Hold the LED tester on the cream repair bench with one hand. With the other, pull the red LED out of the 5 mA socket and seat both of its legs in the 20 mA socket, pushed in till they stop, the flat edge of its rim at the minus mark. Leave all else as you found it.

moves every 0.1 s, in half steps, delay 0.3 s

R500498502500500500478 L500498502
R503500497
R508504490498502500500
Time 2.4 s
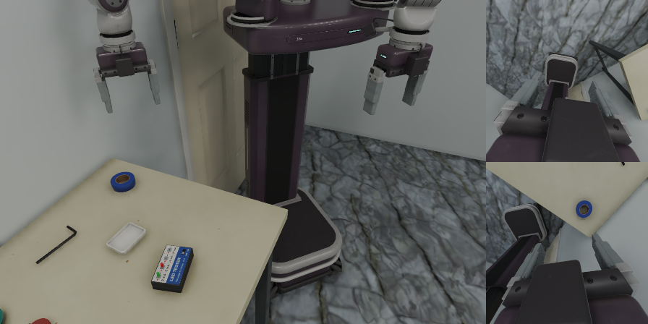C537 R437583419499600500407499464094e470471447 L579581410500600500407500463094e586472455

R512510474498506500500
R518516458496510499500
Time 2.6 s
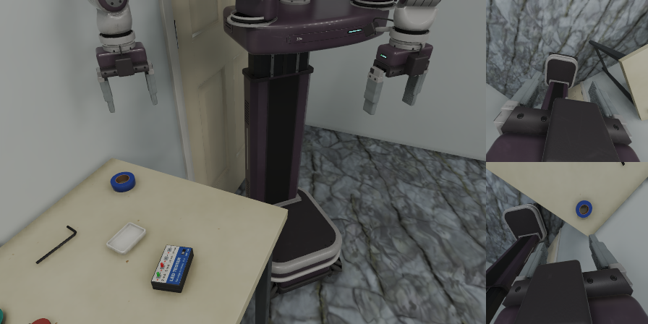C537 R437583419499600500407499464072e470471447 L579581410500600500407500463094e586472455

R524522438494512500500
R530530424494514500500
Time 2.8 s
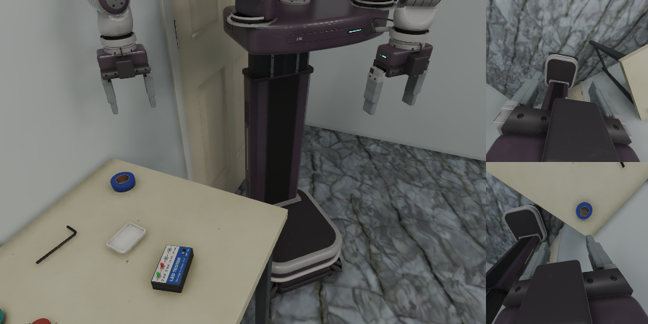C537 R438584417499600499406499465072e470471446 L579581410500600500407500463094e586472455

R534534415494518500500
R535534411492518500500
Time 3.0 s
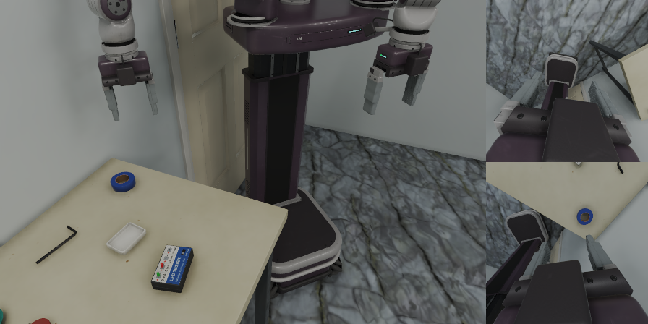C537 R440586412499600498405499469072e470473443 L579581410500600500407500463094e586472455

R537534408489518499500
R537536408489518499500
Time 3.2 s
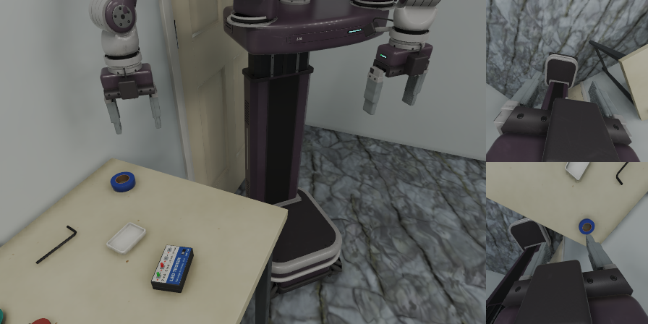C537 R443590402499600496403498475072e470476438 L579581410500600500407500463094e586472455

R537536408489518499500
R537536408489518499500
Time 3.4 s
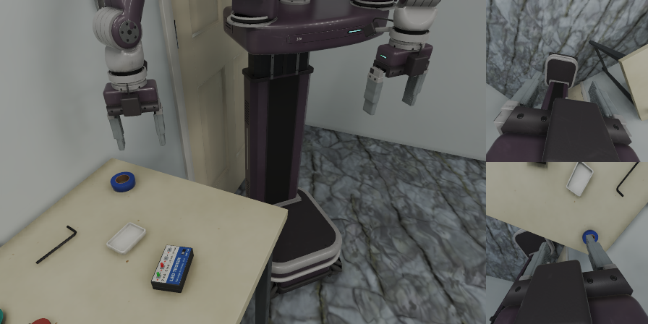C537 R447594392499600494402498482072e472481431 L579581410500600500407500463094e586472455

R537536408492520500500
R537534408492520500500
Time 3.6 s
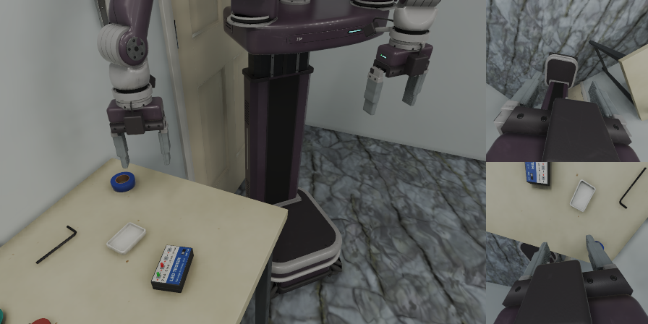C537 R450598382499600491401498489072e473486425 L579581410500600500407500463094e586472456

R535534409489518499500
R533534411489516499500
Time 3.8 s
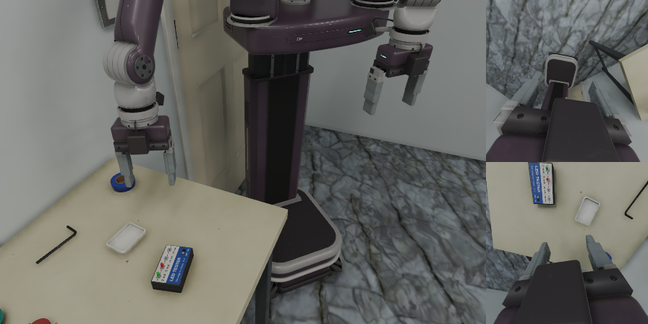C537 R454603371499599488400498496072e475491420 L579581410500600500407500463094e586472456

R530530422492514500500
R525524436492512500500
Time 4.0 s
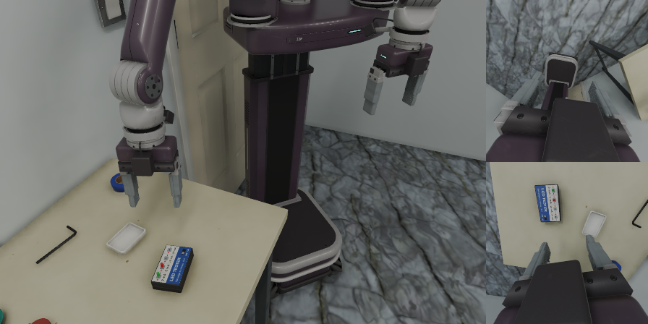C537 R458607361498599486400498504072e478498414 L579581410500600500407500463094e586472456

R519516452492510500500
R513508470494508500500
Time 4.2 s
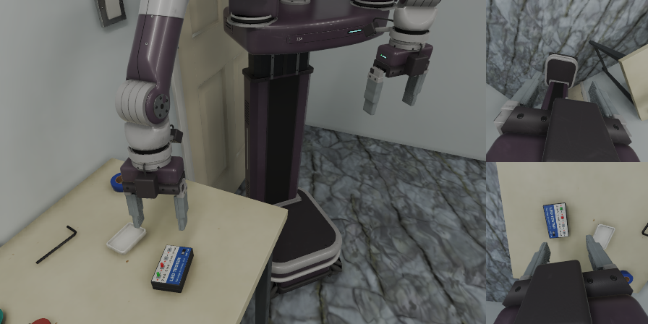C537 R462611351498599483400499509072e480505409 L579581410500600500407500463094e586472456

R507502486
R503498495
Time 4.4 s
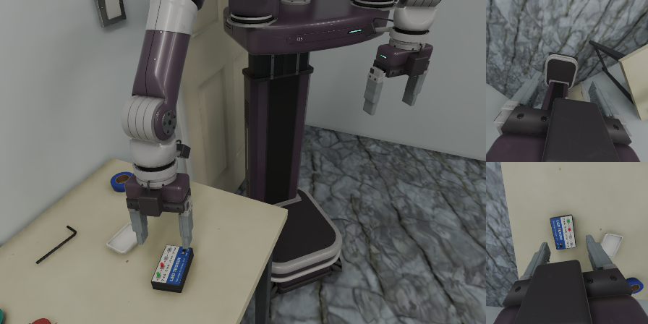C537 R464614345497598481401499514072e482511406 L579581410500600500407500463094e586472456

hold
hold
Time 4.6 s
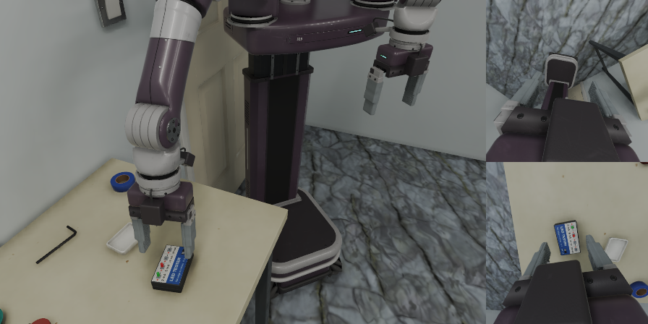C537 R465614342497598480401500516072e483514405 L579581410500600500407500463094e586472456

hold
hold
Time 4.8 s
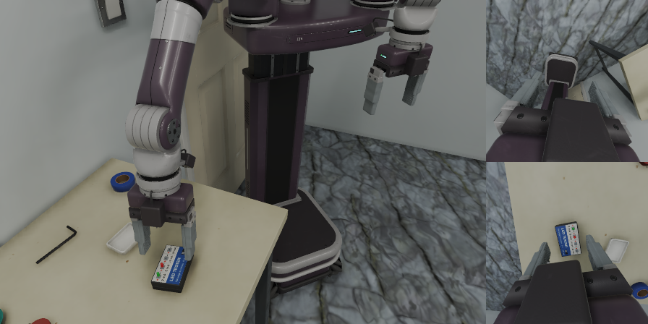C537 R465615341497598480401500516072e483515405 L579581410500600500407500463094e586472456

hold
R501494506
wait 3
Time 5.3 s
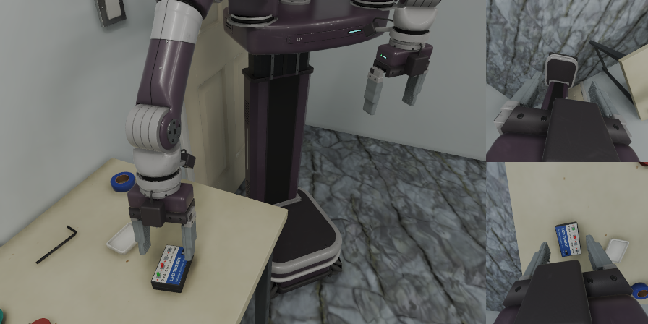C537 R465614341497598479401500516072e483514405 L579581410500600500407500463094e586472456

R500506500
R498518499
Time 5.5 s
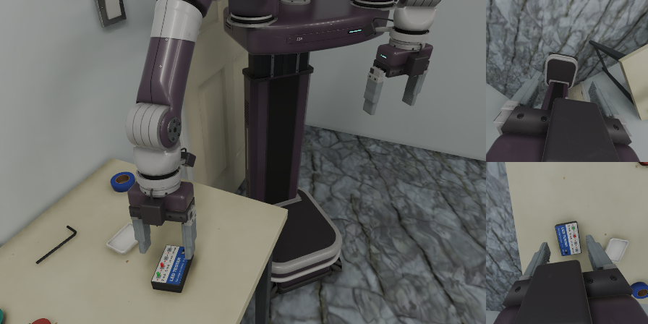C537 R465614342497598479401500516072e483514405 L579581410500600500407500463094e586472456

R498530499
R500536500
